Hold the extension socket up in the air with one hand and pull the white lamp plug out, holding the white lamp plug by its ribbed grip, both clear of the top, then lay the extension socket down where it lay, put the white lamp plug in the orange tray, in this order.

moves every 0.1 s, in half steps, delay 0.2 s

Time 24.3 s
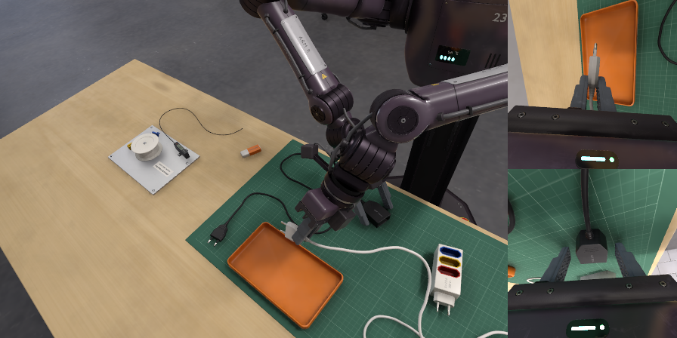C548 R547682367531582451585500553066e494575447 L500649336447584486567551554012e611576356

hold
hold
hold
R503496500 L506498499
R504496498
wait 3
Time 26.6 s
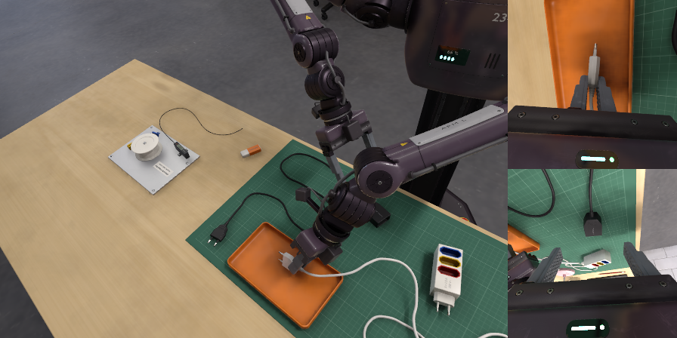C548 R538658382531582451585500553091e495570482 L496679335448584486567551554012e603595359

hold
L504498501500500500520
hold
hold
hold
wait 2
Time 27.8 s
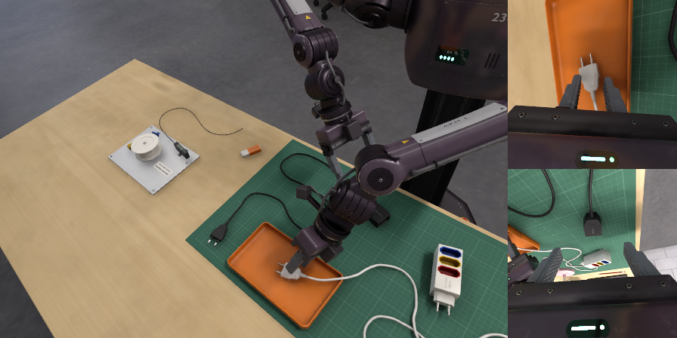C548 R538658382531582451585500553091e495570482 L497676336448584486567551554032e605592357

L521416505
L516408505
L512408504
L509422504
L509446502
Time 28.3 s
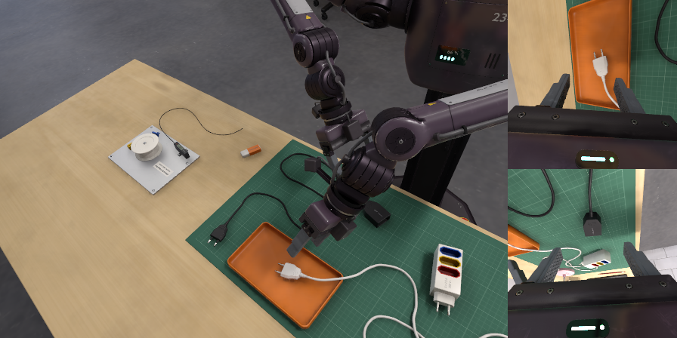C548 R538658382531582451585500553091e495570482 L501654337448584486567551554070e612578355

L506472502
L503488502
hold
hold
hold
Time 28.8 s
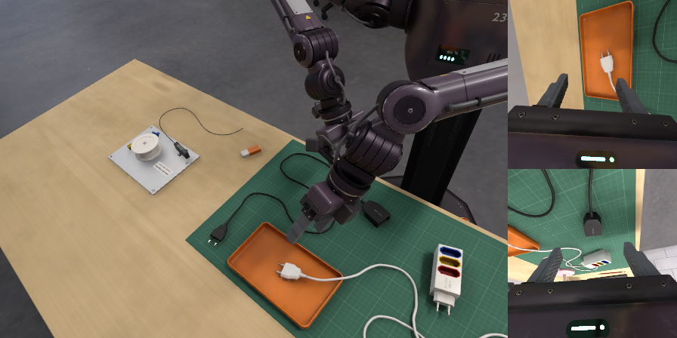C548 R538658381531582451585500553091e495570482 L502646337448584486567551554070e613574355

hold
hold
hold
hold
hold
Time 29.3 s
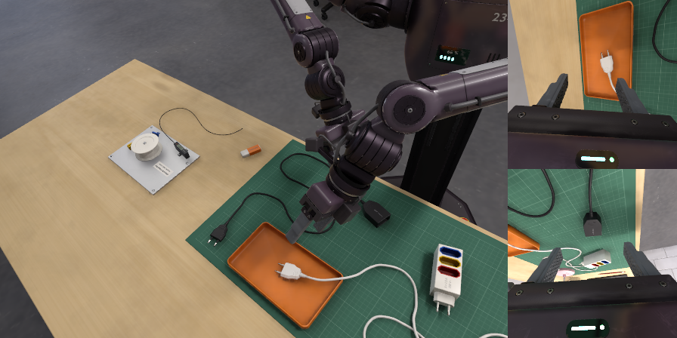C548 R538658382531582451585500553091e495570482 L502646337448584486567551554070e613574355

hold
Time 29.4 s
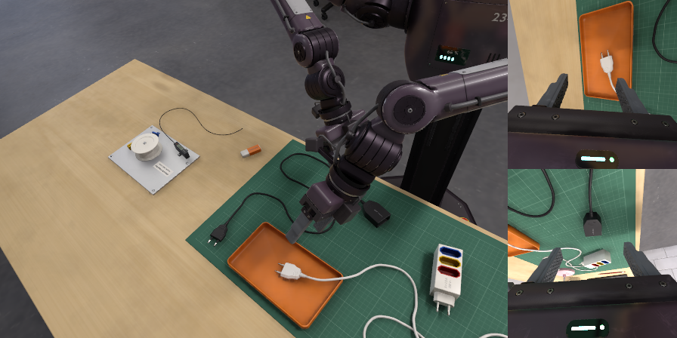C548 R538658382531582451585500553091e495570482 L502646337448584486567551554070e613574355

L504498501
done
